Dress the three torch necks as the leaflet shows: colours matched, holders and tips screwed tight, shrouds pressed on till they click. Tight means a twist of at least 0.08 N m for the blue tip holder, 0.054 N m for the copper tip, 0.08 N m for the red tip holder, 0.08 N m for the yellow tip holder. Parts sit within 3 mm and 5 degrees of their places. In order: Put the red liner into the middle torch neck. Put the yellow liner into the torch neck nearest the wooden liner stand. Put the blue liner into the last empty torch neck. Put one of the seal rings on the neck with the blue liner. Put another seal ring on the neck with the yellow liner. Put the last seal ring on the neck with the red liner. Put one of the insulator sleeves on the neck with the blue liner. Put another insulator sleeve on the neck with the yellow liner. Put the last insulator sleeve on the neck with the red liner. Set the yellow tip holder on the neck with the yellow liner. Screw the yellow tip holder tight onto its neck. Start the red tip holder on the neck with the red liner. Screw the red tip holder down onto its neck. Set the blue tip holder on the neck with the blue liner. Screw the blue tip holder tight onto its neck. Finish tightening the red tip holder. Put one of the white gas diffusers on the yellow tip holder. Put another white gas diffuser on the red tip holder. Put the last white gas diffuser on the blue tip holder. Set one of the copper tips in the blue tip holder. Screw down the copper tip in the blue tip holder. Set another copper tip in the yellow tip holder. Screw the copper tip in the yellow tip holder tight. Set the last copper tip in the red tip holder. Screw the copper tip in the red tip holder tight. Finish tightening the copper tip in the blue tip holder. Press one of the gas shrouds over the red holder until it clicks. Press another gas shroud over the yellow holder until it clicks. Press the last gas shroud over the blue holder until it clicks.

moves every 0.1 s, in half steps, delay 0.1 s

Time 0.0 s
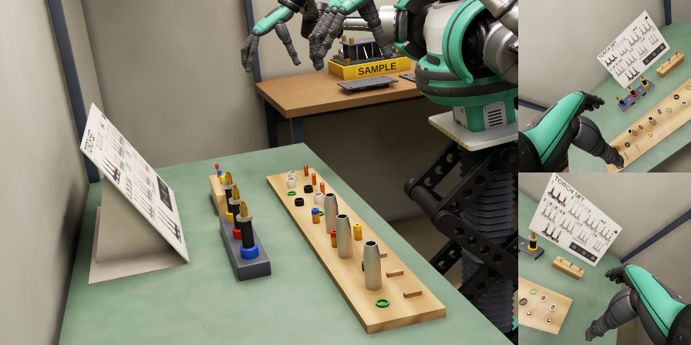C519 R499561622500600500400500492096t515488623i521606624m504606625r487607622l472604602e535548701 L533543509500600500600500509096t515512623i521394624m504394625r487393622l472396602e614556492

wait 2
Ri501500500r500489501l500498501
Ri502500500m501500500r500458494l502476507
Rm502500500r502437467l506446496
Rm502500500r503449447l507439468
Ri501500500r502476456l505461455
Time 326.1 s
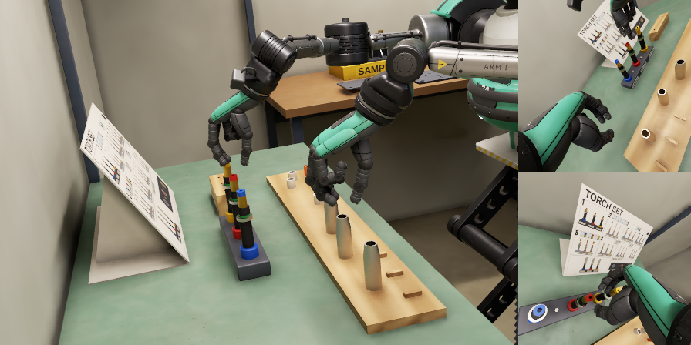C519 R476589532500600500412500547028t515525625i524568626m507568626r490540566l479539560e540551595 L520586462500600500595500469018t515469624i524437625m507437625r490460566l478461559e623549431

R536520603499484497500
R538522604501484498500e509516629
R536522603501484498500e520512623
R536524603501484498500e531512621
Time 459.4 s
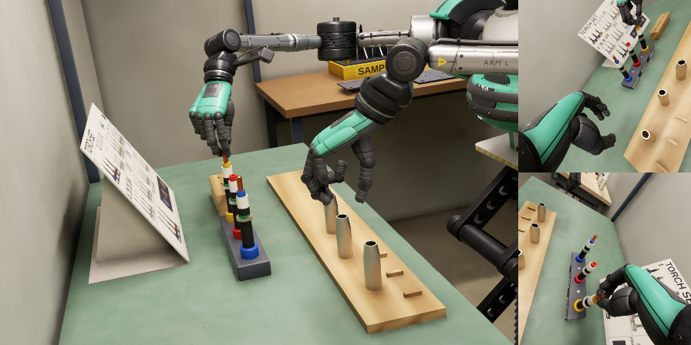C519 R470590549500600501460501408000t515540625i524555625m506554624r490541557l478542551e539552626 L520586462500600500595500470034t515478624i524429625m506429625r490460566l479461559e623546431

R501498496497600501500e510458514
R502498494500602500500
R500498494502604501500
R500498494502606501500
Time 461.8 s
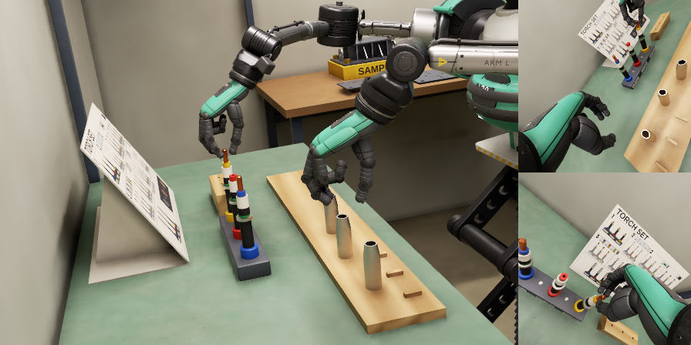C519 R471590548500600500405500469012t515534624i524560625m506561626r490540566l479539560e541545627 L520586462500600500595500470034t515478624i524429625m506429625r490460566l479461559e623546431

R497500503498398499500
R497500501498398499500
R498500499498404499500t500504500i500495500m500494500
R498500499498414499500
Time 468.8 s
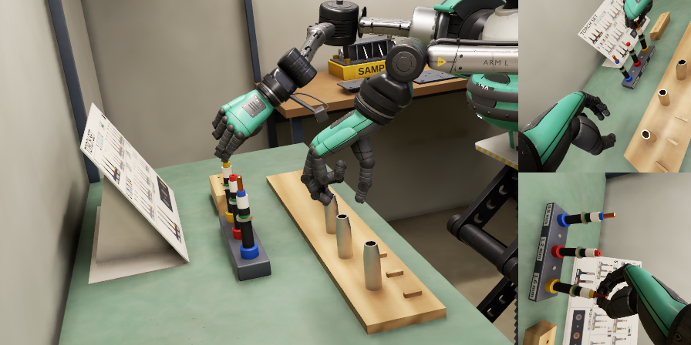C519 R471591549441571539445500417001t516540624i525557625m509555625r490540562l479540556e541543629 L520586462500600500595500470034t515478624i524429625m506429625r490460566l479461559e623546431

R500498494502542501500
R498498495502542501500t506531484i496485494r500501497l500501498
R498498495500540500500t507532483m501489493l500501498
R498498495501540503500
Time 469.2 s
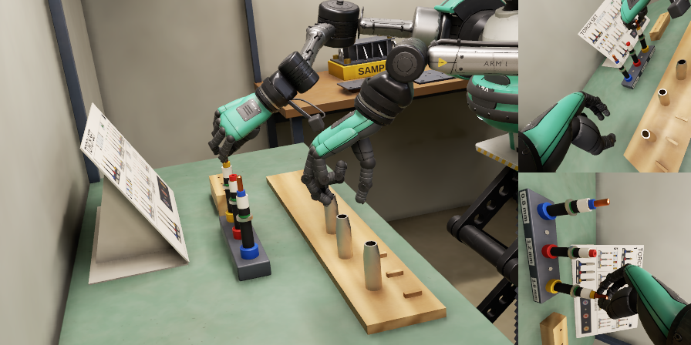C519 R471591548455571554423500436000t514539624i524556625m503551624r490540559l479540554e539542617 L520586462500600500595500470034t515478624i524429625m506429625r490460566l479461559e623546431

R498496495501540503500i497484493m501491495r500501498l500501498
R498498495502540501500
R498498495502540501500
R498498495502538501500r499502499
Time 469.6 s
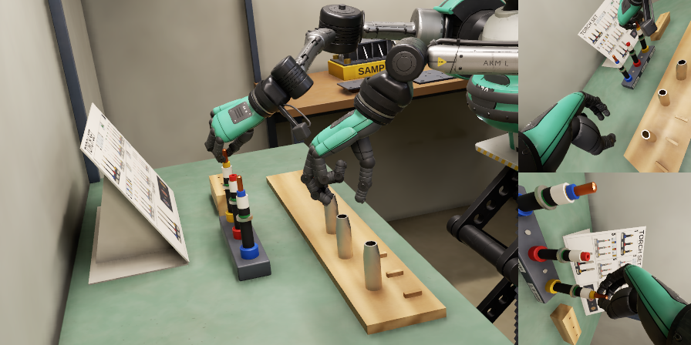C519 R470591548472571565408500461000t514539624i524556625m505551624r490542556l478542551e539544604 L520586462500600500595500470034t515478624i524429625m506429625r490460566l479461559e623546431

R499498497502524501500
R501496498502510501500
hold
hold
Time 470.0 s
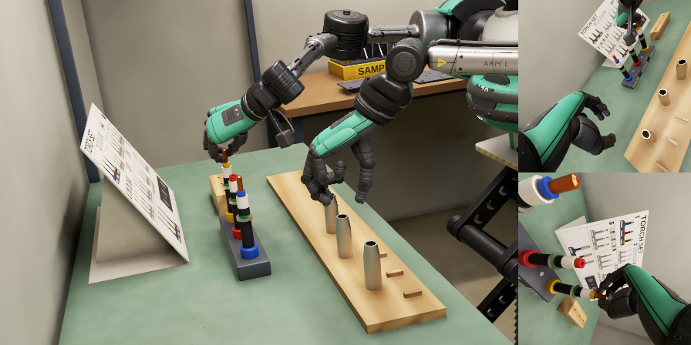C519 R470591548484571569402500478000t513539624i524556624m504551624r490543556l478542551e540546596 L520586462500600500595500470034t515478624i524429625m506429625r490460566l479461559e623546431

R501496498500504500500t507525489i497489496m501493496
R501496498500508500500t502509497i499496499m500498499
Rt500499500i500501500m500501500
Rm499501500
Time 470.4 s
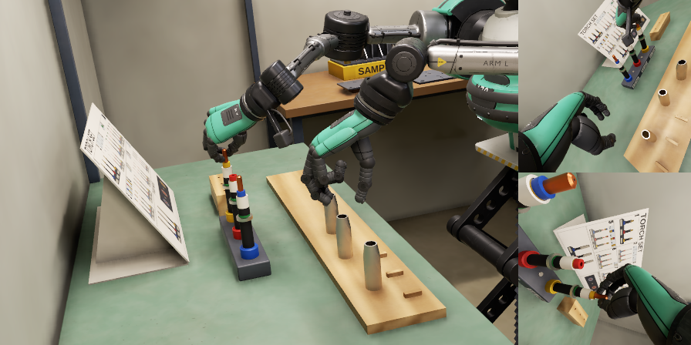C519 R470591548486571569402499481000t513539624i524556625m505551624r489543556l478542551e541546595 L520586462500600500595500470034t515478624i524429625m506429625r490460566l479461559e623546431

Rt500499500i500501500m500502500
Rt500498500i500502500m500502500
R501500498t500494500i500505500m500506500r500499501l500499501
Rt501494500i500507500m501508500r500499502
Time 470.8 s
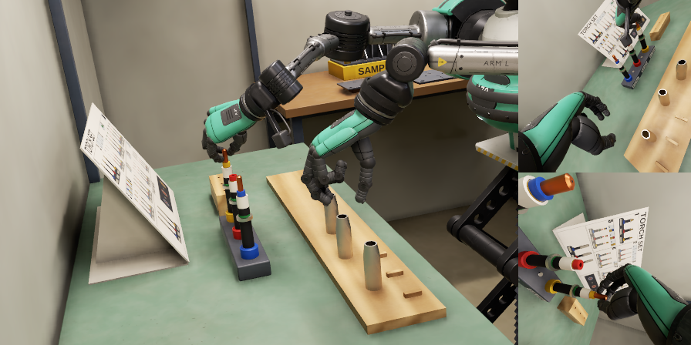C519 R470591548487571569402500481005t513536624i525559625m504554625r489543556l478542551e541546594 L520586462500600500595500470034t515478624i524429625m506429625r490460566l479461559e623546431

Rt502496500i499504500m501509500r500498506l501498505
R500496500i499500500m502504500r500499504l501499504
R499482502r500499506l501499506
R501466503r500499505
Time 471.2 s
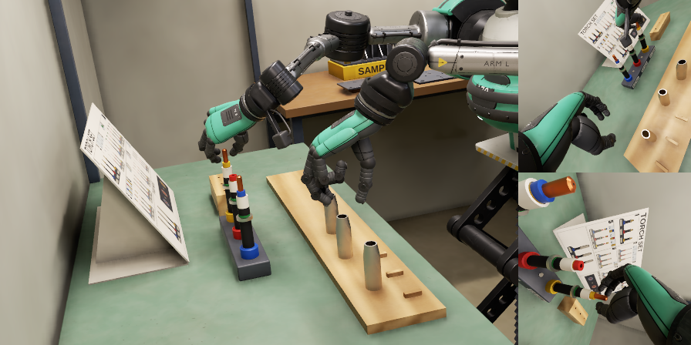C519 R470591548487571569402500481018t514531624i524564625m505563625r490541561l478540555e541546594 L520586462500600500595500470034t515478624i524429625m506429625r490460566l479461559e623546431

R504456506498500499500m500499501l500499504e503474510
R509458510495496496500i500500501m500501501l500500502e500472523
R521476525486490492500t500499500r500500501e492478566
R534498541477484487500e489486603
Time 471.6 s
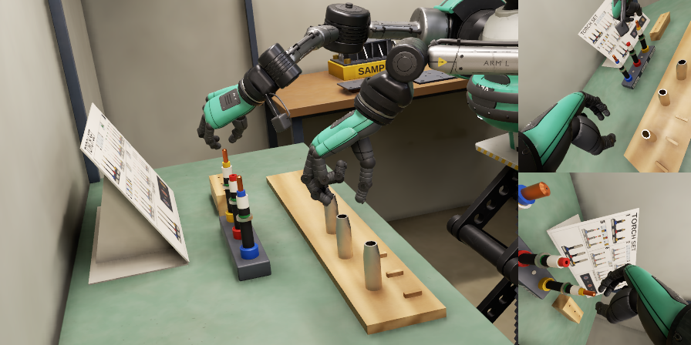C519 R471583549486572568402500480017t515531624i524563625m506563625r490540565l478539559e541542596 L520586462500600500595500470034t515478624i524429625m506429625r490460566l479461559e623546431

R548512559473480486500
R559520569471478485500
R566524574470480484500
R566528574470480482500
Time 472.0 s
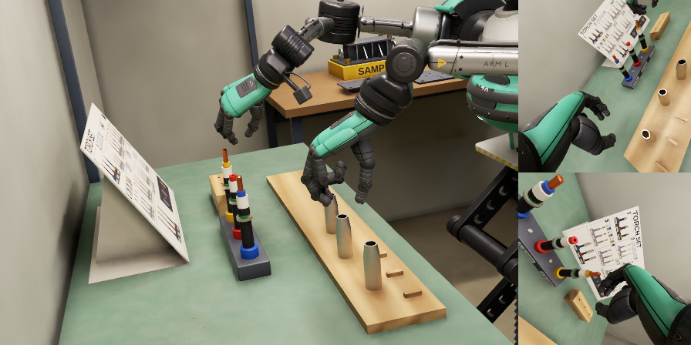C519 R480585559485584552406504466018t514530624i524563626m506564626r490540566l478539560e540541622 L520586462500600500595500470034t515478624i524429625m506429625r490460566l479461559e623546431

R566532574470480482500
R565534576470478484500e564532631
R565536576470478482500e577532623
R563540575472478483500e590532613
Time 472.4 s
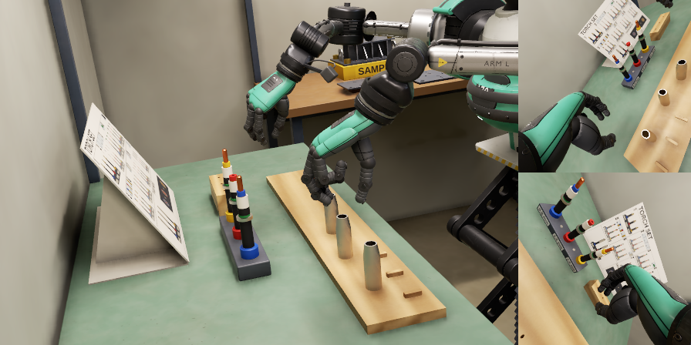C519 R494592573488594531413505451018t514530624i524563626m506564626r490540566l478539560e550548651 L520586462500600500595500470034t515478624i524429625m506429625r490460566l479461559e623546431

R564550573472480483500
R562562573471480485500
R556578566475482486500
R547584556481488488500
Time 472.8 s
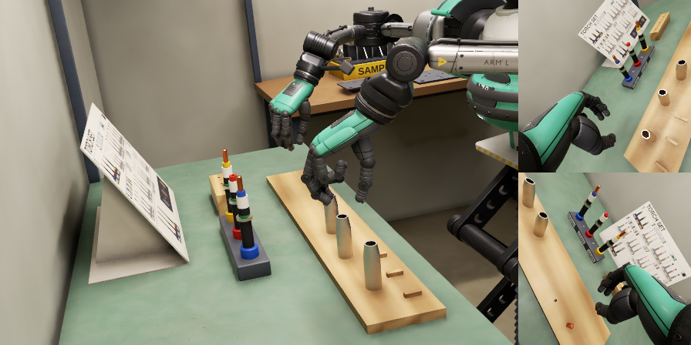C519 R508602587495599510422503438018t514530624i524563626m506564626r490540566l478539560e570554672 L520586462500600500595500470034t515478624i524429625m506429625r490460566l479461559e623546431

R535572539490494492500
R521550523
R511526511498498499500
R505510504
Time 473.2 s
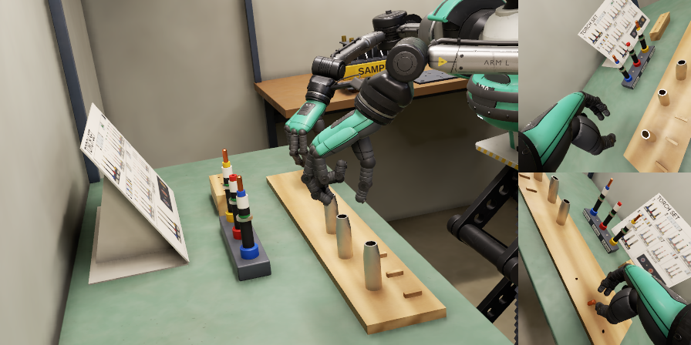C519 R516617596500600501426501433018t514530624i524563626m506564626r490540566l478539560e583558679 L520586462500600500595500470034t515478624i524429625m506429625r490460566l479461559e623546431

hold
hold
hold
R502512501t501501500i500498499m500499499
R501524503t501505499i500496499m500497499r500500499l501500499
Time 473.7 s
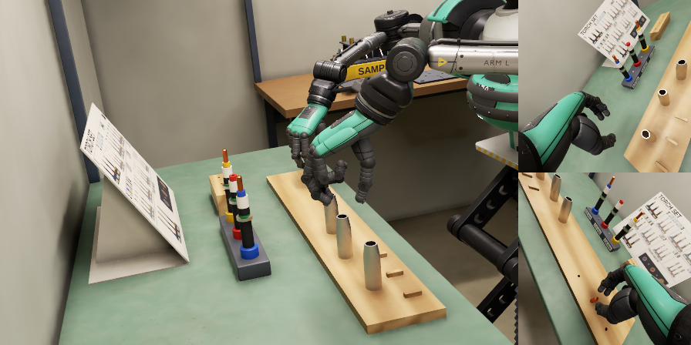C519 R516618596500600501426500432018t514530624i524563626m506564626r490540566l478539560e584558680 L520586462500600500595500470034t515478624i524429625m506429625r490460566l479461559e623546431

R501530503t500501500i500498500m500498500r501500500l501500500
R501528503t500501500m500499500
R500520500t500504499i500498499m500498499r500500498l500500498
R500510500t500499500i500500499m500499500r499500500l500499500
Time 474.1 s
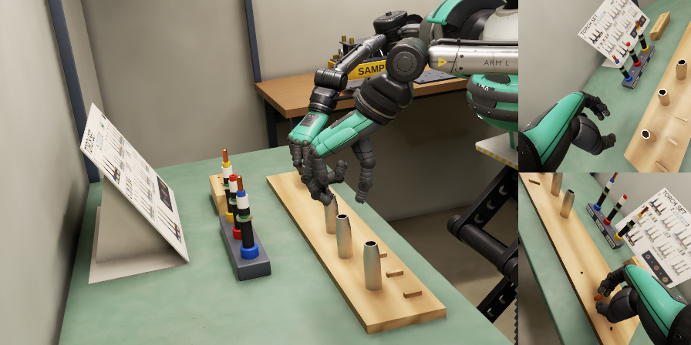C519 R517624597500600501426501432014t515532624i524560625m506562625r491540566l479539559e584559679 L520586462500600500595500470034t515478624i524429625m506429625r490460566l479461559e623546431

Rt500503499i500498499m500498499r499500499l500500499
R500500500t500503500r500501498l500501498
Rt500499501i500501501m500499501r500500501l500500501
Rt500501501i500498501m500497501
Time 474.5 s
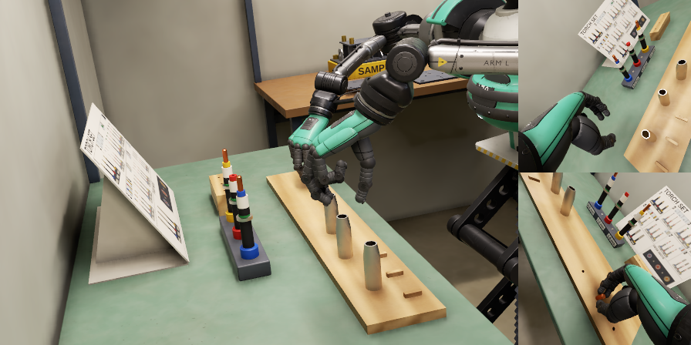C519 R517625597500600501426501432009t515535623i524559624m506560624r490540564l479539558e583559679 L520586462500600500595500470034t515478624i524429625m506429625r490460566l479461559e623546431

Rt500502501
Rt500504500i500495500m500495500
Rt500504500i500495500m500495500
Ri500495500m500495500
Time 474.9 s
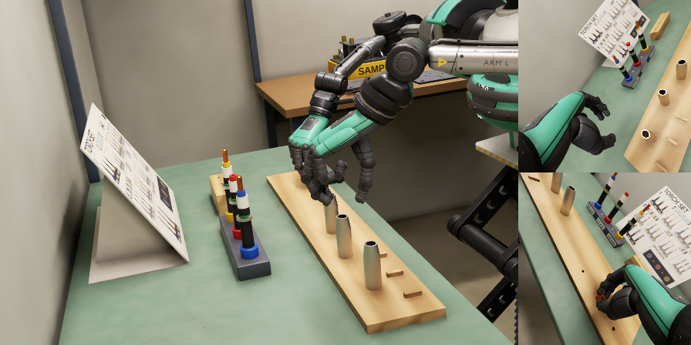C519 R516625597500600501426501432005t515536624i524557625m506556625r490540566l479539560e583559679 L520586462500600500595500470034t515478624i524429625m506429625r490460566l479461559e623546431

Rt500503499i500499499m500499499
Rt501507497i499498498m500499498r500500498l501501498
Rr500500497
Rt500507498i499496499m500497499l501500497
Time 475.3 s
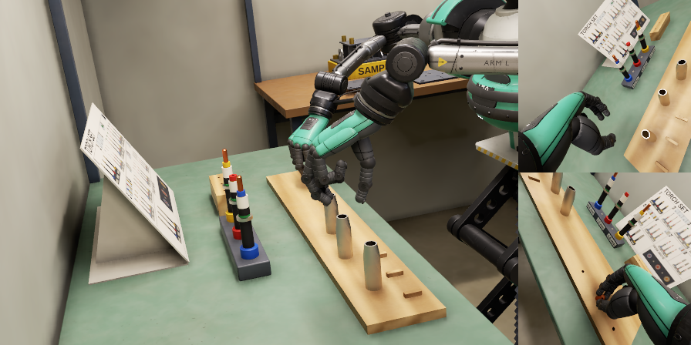C519 R516625597500600501426501432003t515537624i524555625m506555625r490540565l479539559e583559679 L520586462500600500595500470034t515478624i524429625m506429625r490460566l479461559e623546431

Rr500500497l500500497
Rr500500497
Rm499496499l500500498
R500496500r500501498l500501498
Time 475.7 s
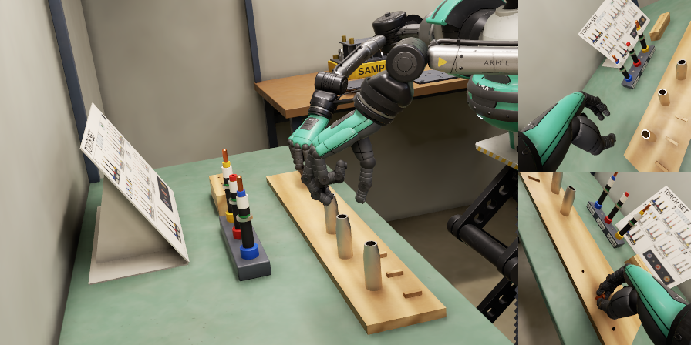C519 R516625597500600501426501432002t515538624i524555626m507555625r490540562l479539556e583559679 L520586462500600500595500470034t515478624i524429625m506429625r490460566l479461559e623546431

R500482500
R501462498
R495434490500496500500t501506498r500501498l500501499
R487416478500488500500
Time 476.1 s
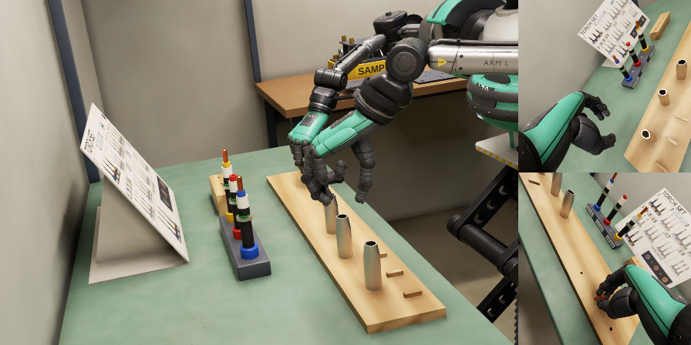C519 R516621597500600501426500432001t515538624i524555626m506554625r490541560l478540554e584559680 L520586462500600500595500470034t515478624i524429625m506429625r490460566l479461559e623546431

R476414461500482500500
R466424444500476500500e437480470
R457436428500472500500e421480455
R451444420500472500500
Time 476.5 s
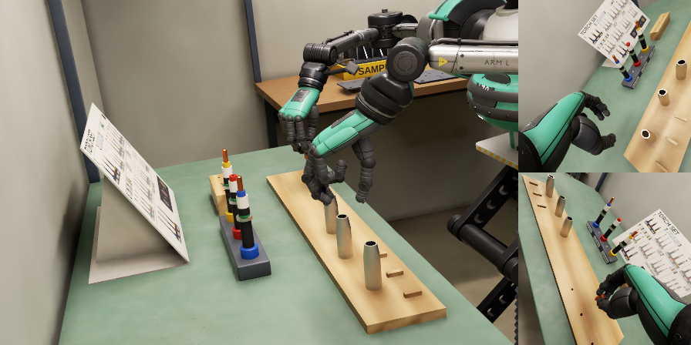C519 R512605589500600500435500424001t515539624i524555626m506553625r490542558l478541553e576556676 L520586462500600500595500470034t515478624i524429625m506429625r490460566l479461559e623546431

R450454413500470500500
R447458409500470500500
R447462409500470500500
R445462407500470500500
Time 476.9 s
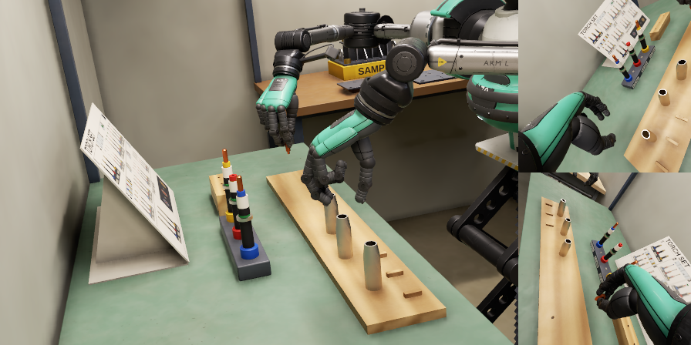C519 R501595571500600501453501412001t515539624i524555626m506553625r490542558l478541553e558553662 L520586462500600500595500470034t515478624i524429625m506429625r490460566l479461559e623546431

R445464407499470502500e438486399
R444464406499470502500e446486390
R443466408499470502500e454490380
R445472409499470502500e462494368
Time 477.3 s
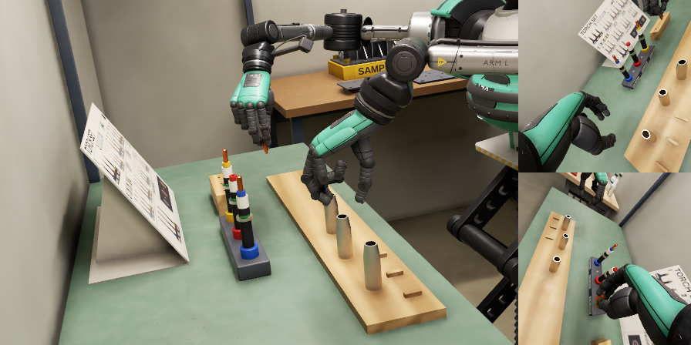C519 R489587552500600501474501404001t515539624i524555626m506553625r490542558l478541553e544550640 L520586462500600500595500470034t515478624i524429625m506429625r490460566l479461559e623546431

R447482414499472502500e477492363
R451490421499476502500
R463506439499486502500i499495498
R476520457499494502500
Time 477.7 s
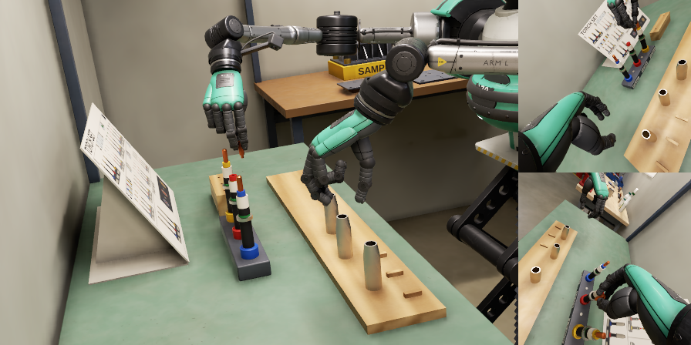C519 R478583533500600501494501400001t515539624i524555626m506553625r490542558l478541553e538548610 L520586462500600500595500470034t515478624i524429625m506429625r490460566l479461559e623546431

R483518478
R490508492
Ri499497499
hold
